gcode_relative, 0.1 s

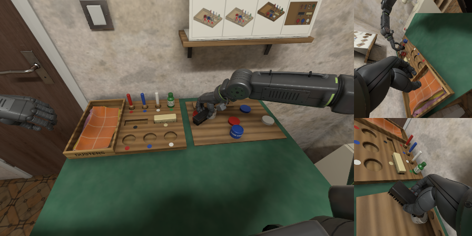R 521 -209 891, 0 -1 -100, 82 57 0, 26, tips 14 16 105, 18 56 106, 4 55 105, -10 54 102, -23 74 92. L 455 299 1001, 28 -2 -96, 9 100 1, 19, tips 16 -28 105, 18 -60 105, 3 -60 105, -10 -61 102, -23 -62 92. Base. Head -12 46. Camera 132 -16 1298, 68 -14 -72, -20 -98 0

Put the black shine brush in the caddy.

T1 G91 G1 X4.9 Y19.9 Z-0.1 A0.0 B0.0 C-2.9 S11.7
T2 G91 G1 X0.0 Y0.0 Z0.0 A0.0 B0.0 C0.0 S18.4
